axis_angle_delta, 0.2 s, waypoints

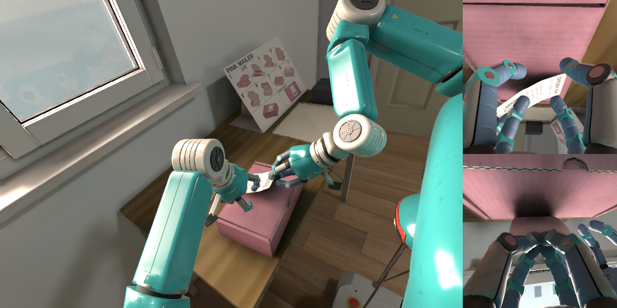R 420 4 867, 75 21 -63, 28 76 59, 0, tips 0 -7 123, 6 0 123, 0 7 123, -6 0 122. L 468 79 855, 5 -43 -90, 63 71 -31, 50, tips 0 37 125, 29 0 124, 0 -26 123, -26 0 123. Base. Camera 205 341 1273, 57 -55 -61, -78 -59 -20

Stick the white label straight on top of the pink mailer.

right position: -0.8 -0.1 -1.6; rotation: 0.16 -0.99 0.00 1.6; gripper: 0.0; thumb: 0.0 1.1 -0.7; index: -1.8 0.0 -1.2; middle: 0.1 -1.4 -0.8; ring: 1.6 0.0 -1.0
left position: 0.0 0.0 0.6; rotation: 0.99 0.13 0.01 6.3; gripper: 4.0; thumb: 0.0 -1.0 -0.2; index: -0.2 0.0 -0.1; middle: 0.0 0.0 0.0; ring: -0.1 0.0 0.0
